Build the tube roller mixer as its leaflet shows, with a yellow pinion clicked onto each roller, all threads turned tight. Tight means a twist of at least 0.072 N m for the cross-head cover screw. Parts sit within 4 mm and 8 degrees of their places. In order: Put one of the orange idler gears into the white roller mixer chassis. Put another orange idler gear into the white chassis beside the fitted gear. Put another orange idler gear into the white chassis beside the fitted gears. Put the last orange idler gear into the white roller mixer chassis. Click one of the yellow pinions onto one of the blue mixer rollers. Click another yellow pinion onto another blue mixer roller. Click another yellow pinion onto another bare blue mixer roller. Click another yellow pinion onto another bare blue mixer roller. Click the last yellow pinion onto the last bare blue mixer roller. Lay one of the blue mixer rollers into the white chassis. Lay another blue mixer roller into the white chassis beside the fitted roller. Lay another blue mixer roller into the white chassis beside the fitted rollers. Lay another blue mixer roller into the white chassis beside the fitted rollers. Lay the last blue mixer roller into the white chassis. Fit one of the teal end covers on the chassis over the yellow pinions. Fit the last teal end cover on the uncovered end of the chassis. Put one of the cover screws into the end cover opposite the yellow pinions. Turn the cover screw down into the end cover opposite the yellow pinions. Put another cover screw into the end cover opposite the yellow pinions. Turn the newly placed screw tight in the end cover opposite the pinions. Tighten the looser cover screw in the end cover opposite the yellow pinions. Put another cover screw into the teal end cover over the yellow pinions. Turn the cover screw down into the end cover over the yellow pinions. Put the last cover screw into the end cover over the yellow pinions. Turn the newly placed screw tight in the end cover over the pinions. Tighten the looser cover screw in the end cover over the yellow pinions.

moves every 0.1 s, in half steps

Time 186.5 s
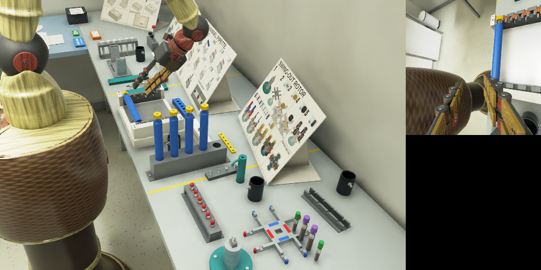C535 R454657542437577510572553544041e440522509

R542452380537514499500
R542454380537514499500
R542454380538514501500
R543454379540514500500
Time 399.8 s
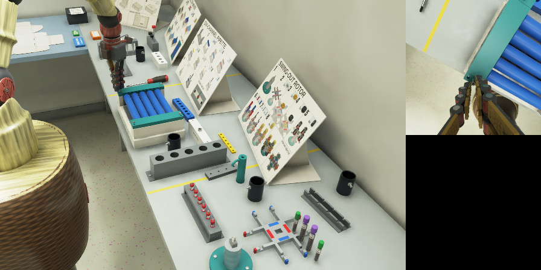C535 R418685594500600500581500442007e401542519

R500508497
R499508496
R499510496
R498510497
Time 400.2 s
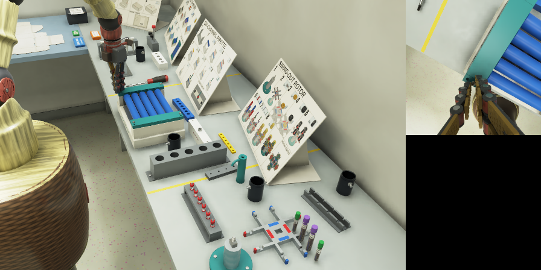C535 R418688594500600500581500442008e401543520

R499508498
R499496498
hold
hold
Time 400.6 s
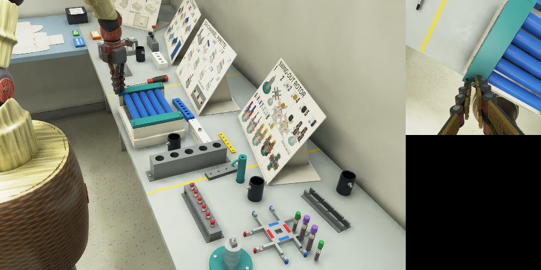C535 R418688594500600500581500442007e401544521

hold
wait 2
R499496498500508500500
R497496500502548499500
R494494502502592499500
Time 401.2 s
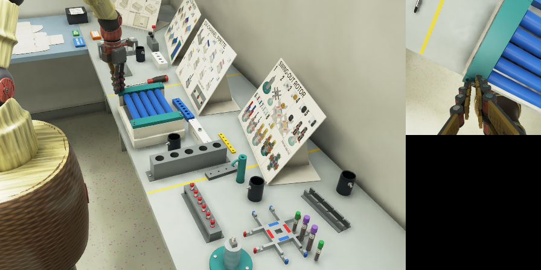C535 R418688594500600500574500433007e401544521

R494494505502620499500
R495494506502626499500
R498494507502626499500
R499494508502626499500
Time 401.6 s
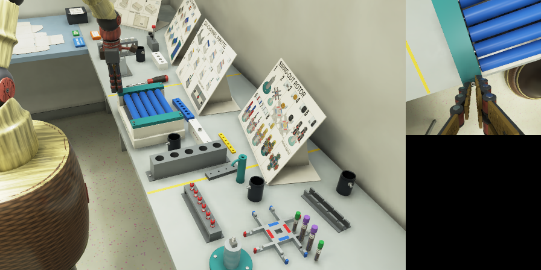C535 R417688595500600500500500400007e401544521

R500494507502626499500
R502494506502626499500
R505494506502626499500
R506494505502626499500
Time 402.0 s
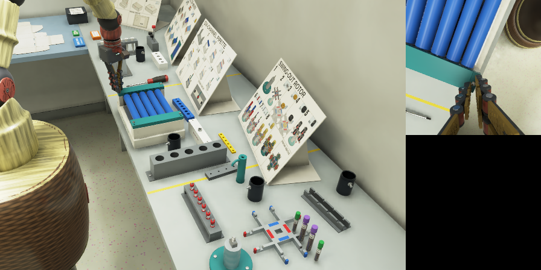C535 R418688596500600500424501435007e401545522

R505494504503626500500
R507494502503626500500
R507494500501626502500
R507494500500626500500
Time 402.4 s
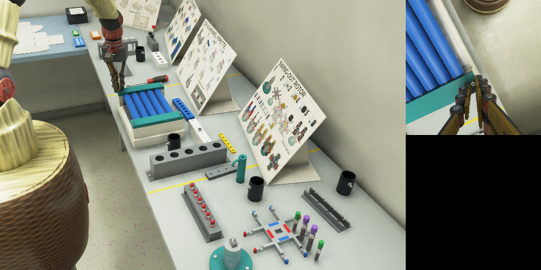C535 R419688597500600501401500515007e402545522

R508494497500626500500
R506494495502626499500
R505494494502626499500
R504494492502626499500
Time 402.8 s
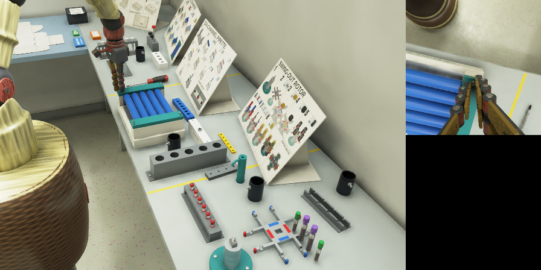C535 R420688596500600500447500585007e402545521

R502494493502628499500
R501494492502628499500
R498494491500626500500
R497494492500626500500
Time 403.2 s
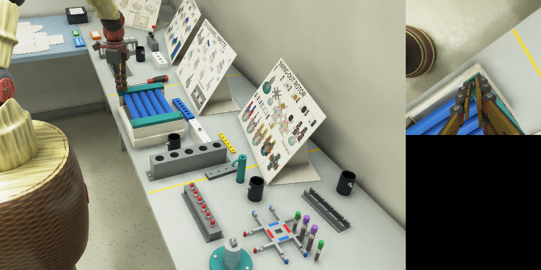C535 R421688594500600500530500595007e403544521

R495494494502626499500
R495494494502626499505
R494494495502626499500
R492494496502618499500
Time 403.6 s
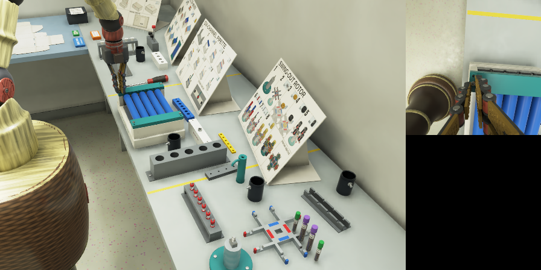C535 R420688593501600500592499539007e402544520

R495494496500578500500
R499494498501526502500
R502494499500458500500
R504496499500406500500
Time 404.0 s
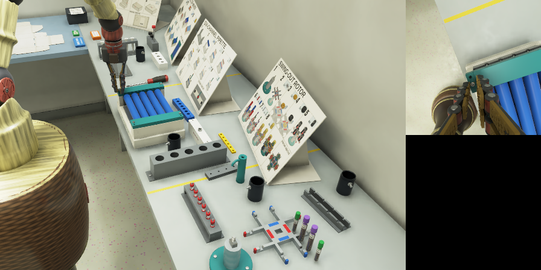C535 R419688594500600501599499516013e402543520

R503498500500378500500
R504498502500372500500
R504498502499372498500
R502496503499372498500
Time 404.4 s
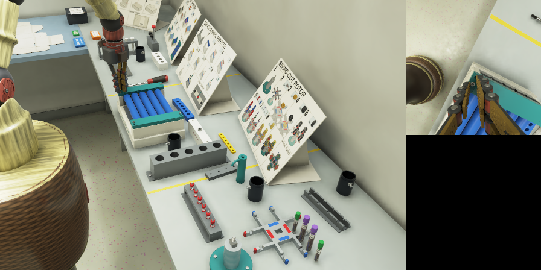C535 R420688594501600500552499585013e402544520

R501496504500372500500
R501496504500372500500
R498496504500372500500
R495496504500372500500
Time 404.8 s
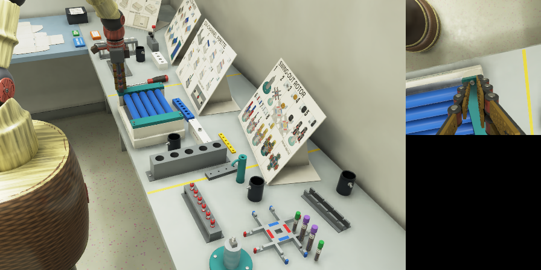C535 R421688596500600501468500595013e402545521

R494496502500372500500
R493496500499372498500
R493496500499372498500
R492496499500372500500
